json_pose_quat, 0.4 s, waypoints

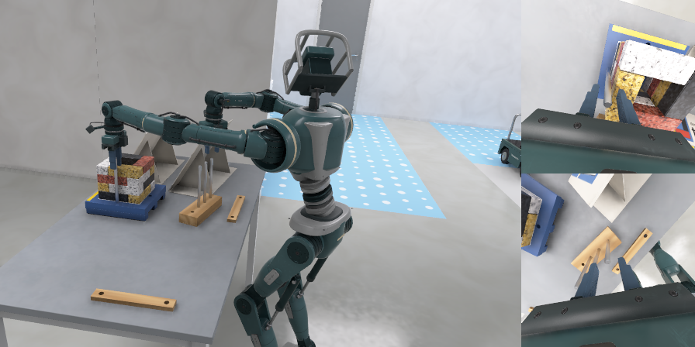R 402 119 253, 1 1 -100, -25 -97 -1, 36. L 594 438 216, -1 1 -100, 49 -87 -1, 32. Base. Camera -660 1309 794, 52 -77 -37, -80 -59 8
{"right": {"position": [0.402, 0.119, 0.253], "rotation": [0.003, -0.992, 0.127, -0.006], "gripper": 0.036}, "left": {"position": [0.594, 0.438, 0.216], "rotation": [0.004, -0.968, -0.252, 0.003], "gripper": 0.032}, "base": [0.000, 0.000, 0.000]}

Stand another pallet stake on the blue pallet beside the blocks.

{"right": {"position": [0.398, 0.124, 0.205], "rotation": [0.003, -0.992, 0.127, -0.010]}}
